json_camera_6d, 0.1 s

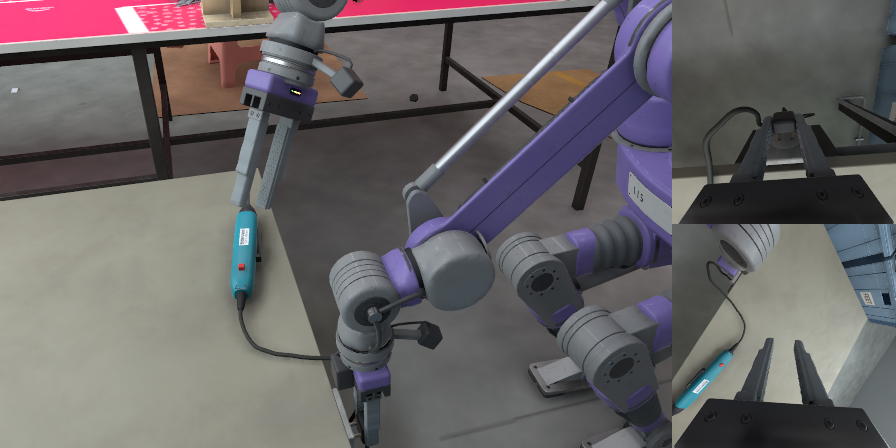R -96 -32 678, -28 94 17, -59 -3 -81, 30. L 42 271 795, 4 82 57, 26 54 -80, 33. Camera 1026, 0 -83 -56
{"right": {"position": [-0.096, -0.032, 0.678], "rotation": [0.756, 0.328, -0.566, -0.590, -0.033, -0.807], "gripper": 0.030}, "left": {"position": [0.042, 0.271, 0.795], "rotation": [0.965, -0.180, 0.189, 0.257, 0.542, -0.800], "gripper": 0.033}}

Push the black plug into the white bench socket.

{"right": {"position": [-0.096, -0.031, 0.678], "rotation": [0.756, 0.327, -0.567, -0.590, -0.033, -0.807], "gripper": 0.030}, "left": {"position": [0.033, 0.273, 0.793], "rotation": [0.965, -0.173, 0.195, 0.259, 0.541, -0.800], "gripper": 0.000}}
